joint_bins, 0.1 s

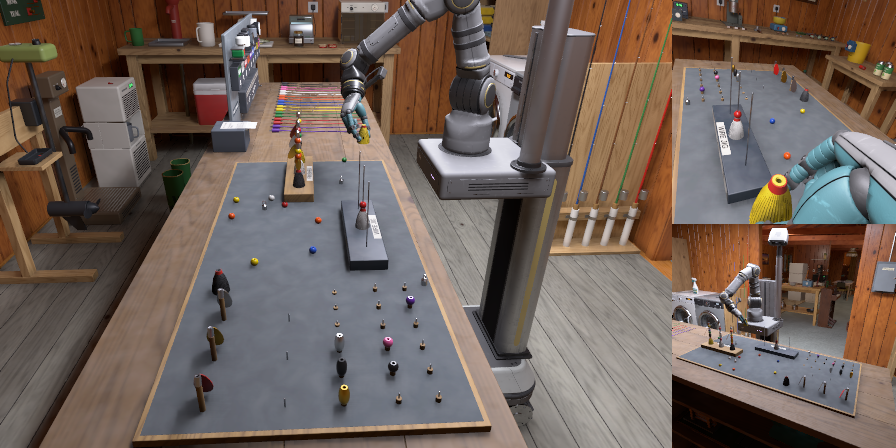R joints -46 13 -55 124 65 70 -79, 372 123 164, -40 39 -83, 70 72 0, 13, tips 13 21 105, 13 57 106, 6 36 57. Torso joints 580. Base. Camera 519 1308 535, -6 -88 -46, -100 7 0

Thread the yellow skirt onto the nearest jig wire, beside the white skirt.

124 131 135 118 130 128 137 0 128 128 128 128 128 128 128 128 128 128 128 128 128
